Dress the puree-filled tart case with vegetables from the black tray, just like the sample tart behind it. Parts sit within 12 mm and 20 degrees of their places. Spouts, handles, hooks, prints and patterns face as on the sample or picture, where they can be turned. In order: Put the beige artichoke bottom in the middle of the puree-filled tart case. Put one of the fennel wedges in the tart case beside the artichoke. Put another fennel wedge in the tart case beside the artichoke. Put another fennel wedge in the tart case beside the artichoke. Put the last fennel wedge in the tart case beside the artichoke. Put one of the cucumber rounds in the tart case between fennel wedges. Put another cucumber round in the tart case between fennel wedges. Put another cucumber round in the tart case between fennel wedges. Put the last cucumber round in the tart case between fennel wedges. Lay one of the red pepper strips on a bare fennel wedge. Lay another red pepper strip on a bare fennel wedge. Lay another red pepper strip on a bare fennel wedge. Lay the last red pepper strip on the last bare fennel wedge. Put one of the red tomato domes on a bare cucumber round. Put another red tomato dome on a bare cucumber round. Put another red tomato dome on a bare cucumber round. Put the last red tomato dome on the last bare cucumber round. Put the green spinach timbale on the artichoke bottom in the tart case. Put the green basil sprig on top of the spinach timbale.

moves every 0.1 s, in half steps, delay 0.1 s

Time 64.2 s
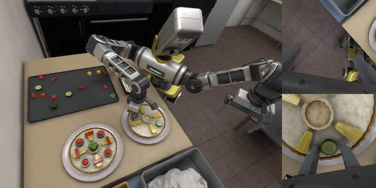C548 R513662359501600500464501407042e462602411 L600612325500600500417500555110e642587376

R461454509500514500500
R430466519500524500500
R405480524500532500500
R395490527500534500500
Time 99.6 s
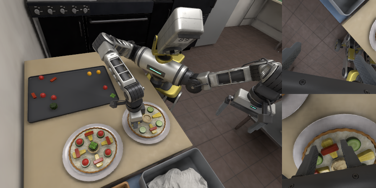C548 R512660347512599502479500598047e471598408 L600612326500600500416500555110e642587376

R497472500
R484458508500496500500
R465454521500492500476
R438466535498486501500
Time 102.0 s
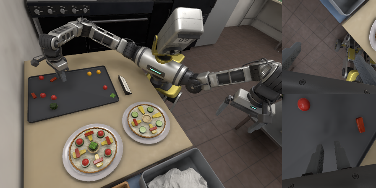C548 R412654404502600501420501560023e431614471 L601612326500600500416500555110e642587376

R437520534497480503500
R457516523497484503500
R473512514498490501500
R488506507
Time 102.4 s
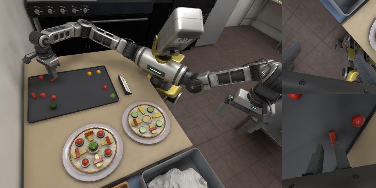C548 R398658411500600500413500549023e430617474 L600612326500600500416500555110e642587376

R497502503501498502500
hold
hold
R499516496
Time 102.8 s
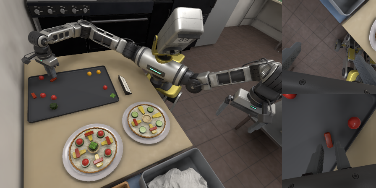C548 R397659412500600500411500546023e430618475 L601612326500600500416500555110e642587376

R499530496
R499534498499502498500
R500526500499500498497
R500516500
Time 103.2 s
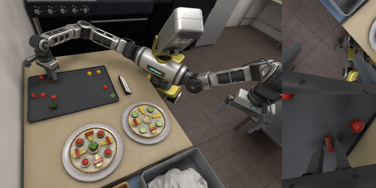C548 R396664412500600500412500547023e430620475 L600612325500600500416500555110e642587376

R500508500500500500497
hold
R500502500500500500497
hold
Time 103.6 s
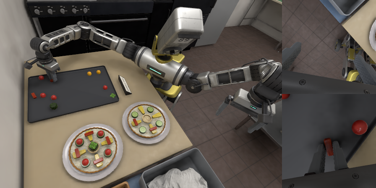C548 R396666412500600500412500547017e430620475 L600612326500600500416500555110e642587376

R500500500500500500497
hold
hold
R499486498500500500496
R503470497500500500509
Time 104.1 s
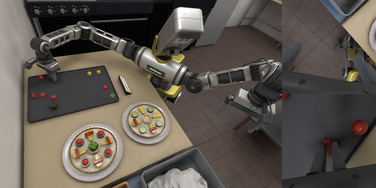C548 R396666412500600500412500547012e430620475 L600612326500600500416500555110e642587376

R518458493500496500497
R537454488500492500500
R565462478500488500509
R588474469500484500500e506480498
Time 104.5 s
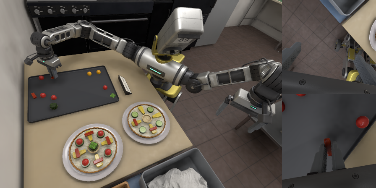C548 R402657410500600500410500543011e430618475 L600612326500600500416500555110e642587376

R598484465500482500500
R601486466500484500500
R601488466500484497500
R601490466500482497500
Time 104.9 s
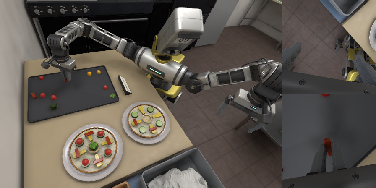C548 R423654402499600500405499531012e431614473 L600612326500600500416500555110e642587376

R601492466499482498500e507474468
R603492464500482500500e511468463
R603492464500482500500e513468453
R600494464499484498500e516468448
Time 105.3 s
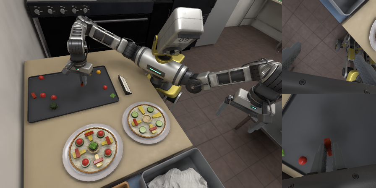C548 R446652394499600500402499518012e433609466 L600612326500600500416500555110e642587376

R598496465500484497500e519468445
R600494464500482500500
R602496463500482500500
R601496466499482498500
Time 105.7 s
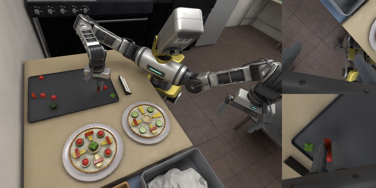C548 R468650386499600500400499505012e437601454 L600612326500600500416500555110e642587376

R601496466499482498500
R601498466499484498500e546472431
R601500466500484500500e552474431
R600498464500482500500e556480430
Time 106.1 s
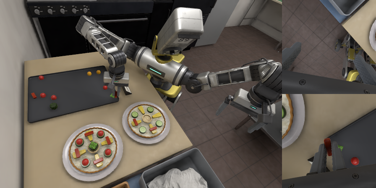C548 R490650379500600500400500492012e445596438 L600612325500600500416500555110e642587376

R600500464499482498500e559486430
R600502464499482498500e565490434
R601504466500482500500e570494434
R601506466500484500500e576498438
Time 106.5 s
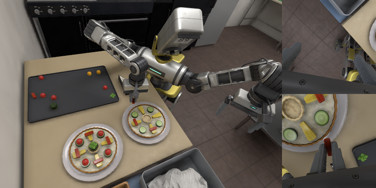C548 R512650371499600500402499478012e458592423 L600612326500600500416500555110e642587376

R600508464499484498500
R594510466499482498500
R582512471500482500500
R567514478500484500500
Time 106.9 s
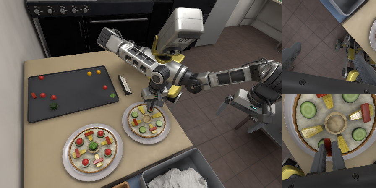C548 R533652364500600500406500466012e475593410 L600612326500600500416500555110e642587376

R547512485499486498500
R528510490499490498500
R513506494
hold
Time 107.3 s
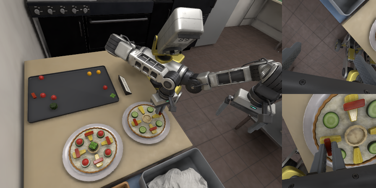C548 R542655360500600500409500458012e485596404 L600612326500600500416500555110e642587376

hold
hold
R500510503500498500500
R498520504
R497522503
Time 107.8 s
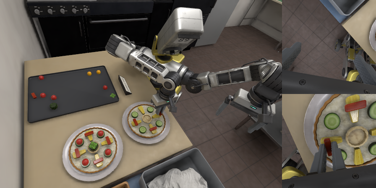C548 R543655360500600500410500457012e485596404 L601612326500600500416500555110e642587376

R498518501
R500512500
R500506500500500500510
hold
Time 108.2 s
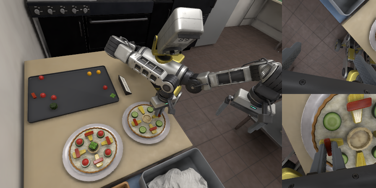C548 R542659361500600500410500457012e484597403 L600612326500600500416500555110e642587376

R500502500
hold
hold
hold
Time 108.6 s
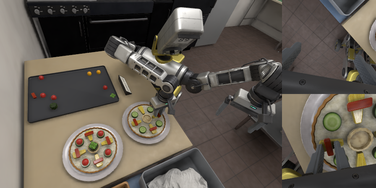C548 R542660361500600500410500457022e484597403 L600612326500600500416500555110e642587376

R500484500
R496470501500498500500
R477458503500492500500
R455454506501486502527
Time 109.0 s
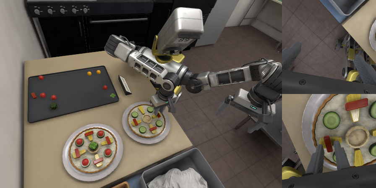C548 R541656361500600500410500455022e484596404 L601612326500600500416500555110e642587376

R427464509504480502500
R402480511504474502500
R390490511504470502500e423506535
R388494512504468505500
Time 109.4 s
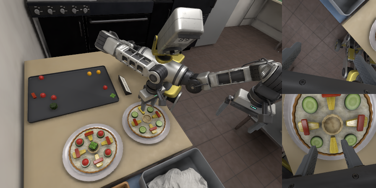C548 R524649363499600502419500441049e473596409 L600612325500600500416500555110e642587376

R391498512504470505500
R391498512504470505500
R389498514504470505500
R391500512504470505500
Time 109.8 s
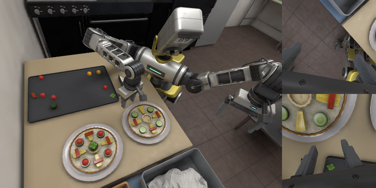C548 R500648366495600503435500424049e457599418 L600612325500600500416500555110e642587376

R391502512504470505500
R391502512504470505500e457516546
R391502512501468504500e460514546
R390502511501468504500
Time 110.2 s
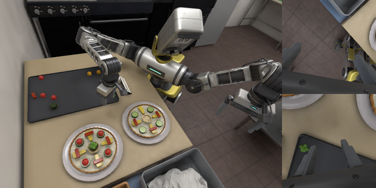C548 R476649369492600504454500411049e446603427 L600612325500600500416500555110e642587376

R390504511502470506500
R390504511502470506500
R391506512502470506500
R391506512501470504500
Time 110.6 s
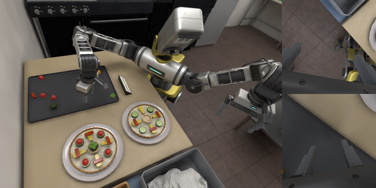C548 R452649371488599503475500403049e438608436 L601612326500600500416500555110e642587376

R391508512499468506500
R391508512499468506500
R391508512499470506500e489510527
R391510512499470506500
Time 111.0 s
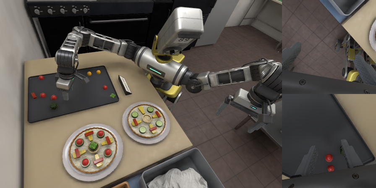C548 R428651374484599500498500400049e434613444 L600612326500600500416500555110e642587376

R391510512499468506500
R392514511499468506500
R392516511499470506500
R397518510499470506500
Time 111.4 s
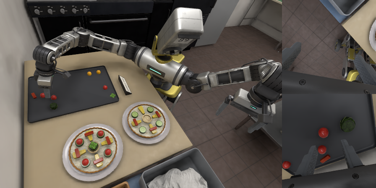C548 R404654377481598496521500402049e432616448 L600612326500600500416500555110e642587376

R410520510498468507500
R427520506498470507500
R449516504498476504500
R469510500498482504500
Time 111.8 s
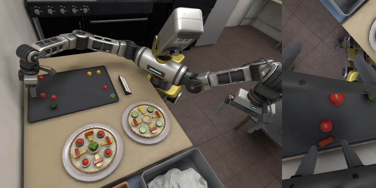C548 R385658379479597490542500409049e431619447 L600612326500600500416500555110e642587376

R486506501500490503500
R496502501
hold
hold
hold
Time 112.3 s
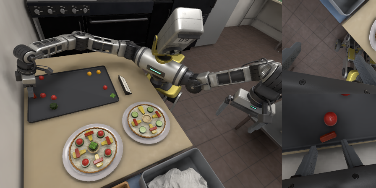C548 R382659380478597489547500412049e431621446 L600612326500600500416500555110e642587376

R503514500
R503528500499500498500
R501530502
R500524500500500500497
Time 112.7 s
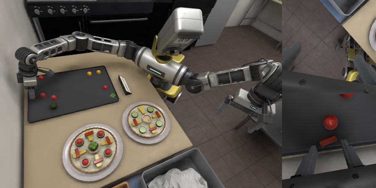C548 R383663380479597488547500412049e430622447 L600612326500600500416500555110e642587376

R500516500500500500496
R500508500
R500502500500500500497
hold
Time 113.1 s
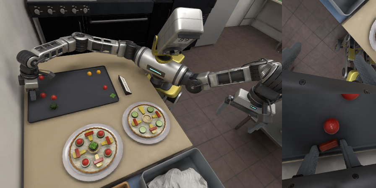C548 R383666380479597488547500412042e430623448 L600612326500600500416500555110e642587376

R500500500500500500497
hold
R500500500500500500497
hold
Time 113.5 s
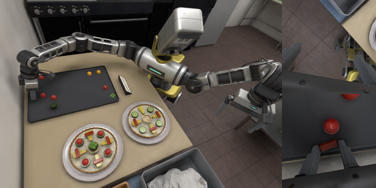C548 R383666380479597488547500412038e430623448 L600612326500600500416500555110e642587376

hold
R500486500
R503472500
R516458497499508498500
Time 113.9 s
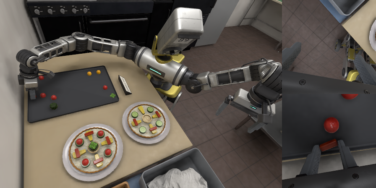C548 R383664380479597488547500412037e430623448 L600612326500600500416500555110e642587376

R534452498500516500500
R564460496500526500500
R590474493500534500500e504476517
R600482492500538500500
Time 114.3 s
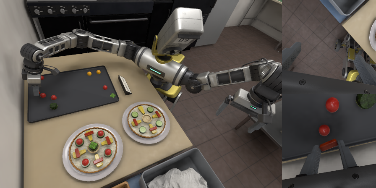C548 R393655379477597491534499406037e430619449 L600612326500600500416500555110e642587376

R603486493500538500500
R604488494502538499500
R606490493502538499500
R605490491499538498500
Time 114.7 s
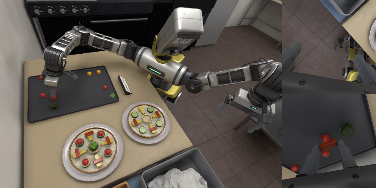C548 R416652377476597498506500400037e432615449 L600612326500600500416500555110e642587376

R605492491499538498500
R606492493500538497500e523466468
R606494493502538499500e532454466
R603494493500538500500e533460462
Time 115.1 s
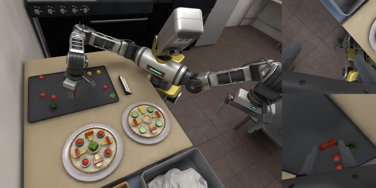C548 R439650375476597505478499402037e435610443 L600612325500600500416500555110e642587376

R605496491499538498500e538458461
R605496491500538497500e542460460
R603496493500538500500e542468457
R603498493500538500500e543476454
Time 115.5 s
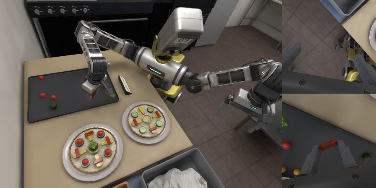C548 R462649374479597511451500413037e444600435 L601612326500600500416500555110e642587376

R605498491499538498500e546480455
R605500491499538498500e548482455
R606500493500538497500e552482457
R604502494502538499500
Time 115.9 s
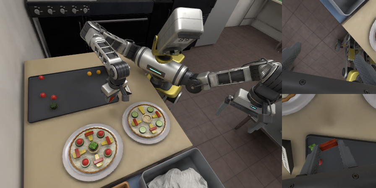C548 R484649372483597517429500430037e454595425 L600612326500600500416500555110e642587376

R603504493500538500500
R602508491500538500500
R597510492499538498500
R583512494499536498500
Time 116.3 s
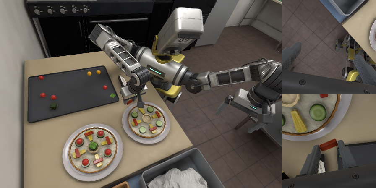C548 R507650370488597522412500453037e466593415 L601612326500600500416500555110e642587376

R566514495500536500500
R546514496500530500500
R530510499499522498500
R514506499
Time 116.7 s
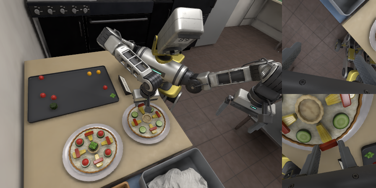C548 R520653369494597523403500475037e475593410 L601612325500600500416500555110e642587376

hold
R500500500500500500500
hold
R498502501
R497512500
R497522500501500502500
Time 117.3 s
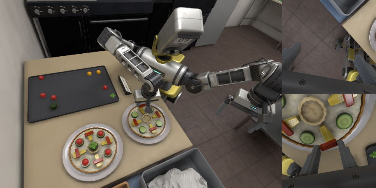C548 R521654369495597523402500478037e476593410 L601612326500600500416500555110e642587376

R500524500
R500520500
R500512500e503498500
R500506500500500500510
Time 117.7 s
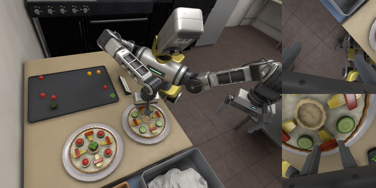C548 R521658369494597524402500478037e476594409 L601612326500600500416500555110e642587376

hold
hold
hold
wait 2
R500488500
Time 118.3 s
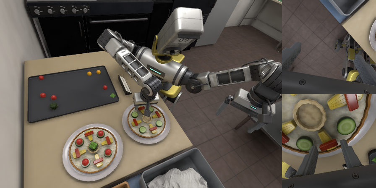C548 R521659369494597524402500478047e476594409 L600612326500600500416500555110e642587376

R498476501
R491460505
R482452512497502500488
R457462530493502498500
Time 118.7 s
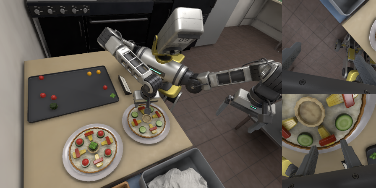C548 R520654370494597524402499478047e476592410 L601612325500600500416500555110e642587376

R433482548490502498500
R419496556490502498500
R418504558492502499500e424496581
R419508556493504498500e431502583
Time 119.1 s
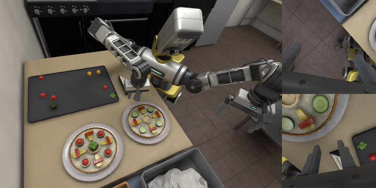C548 R507649379496598517402500480035e462589423 L600612326500600500416500555110e642587376

R419510556493504498500
R419514556492502499500
R421516555492502499500
R424518552492502499500
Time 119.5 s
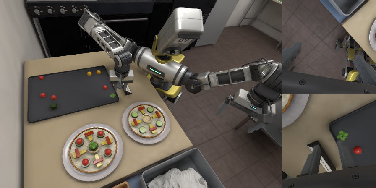C548 R490651391498599511402500482035e447591442 L600612326500600500416500555110e642587376

R428522551492502499500
R439522543492502499500e467538579
R454522533492502499500
R470518520494502499500
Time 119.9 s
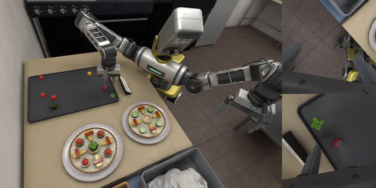C548 R474656402499600504401500484035e437600461 L600612326500600500416500555110e642587376

R482514512497502500500
R492506506
R497502503
hold
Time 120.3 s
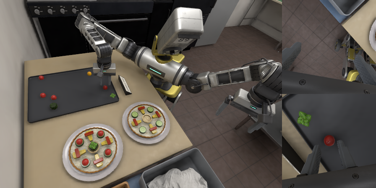C548 R470659405500600501401500485035e435605468 L600612326500600500416500555110e642587376

hold
R500516497497500500500
R500530497
R500532500
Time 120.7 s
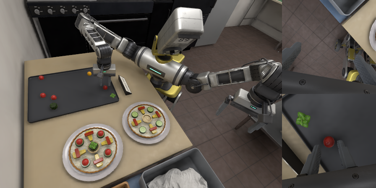C548 R470661405500600499401500485035e434605468 L601612326500600500416500555110e642587376

R502526499500500500497
R502516499500500500496
R500508500
R500504500500500500497
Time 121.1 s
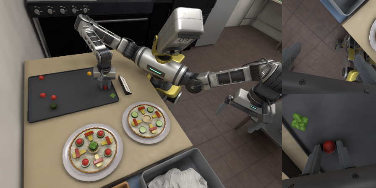C548 R470666405500600500401500485031e433607467 L600612326500600500416500555110e642587376

hold
R500500500500500500497
hold
R500500500500500500497
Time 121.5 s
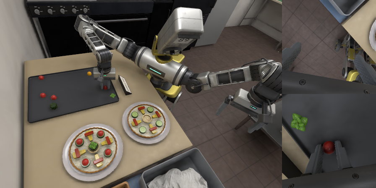C548 R470666405500600500401500485024e433608467 L600612326500600500416500555110e642587376

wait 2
R500486500
R502470496
R513454487e514470489
R527446473
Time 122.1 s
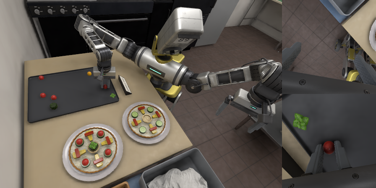C548 R470663405500600500401500485024e434607467 L600612326500600500416500555110e642587376

R547452451
R566468430
R576480419e548452404
R576486419
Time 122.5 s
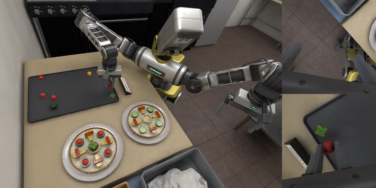C548 R479654395500600500401500485024e440597455 L600612326500600500416500555110e642587376

R576490419
R577494418
R577500418
R574504423
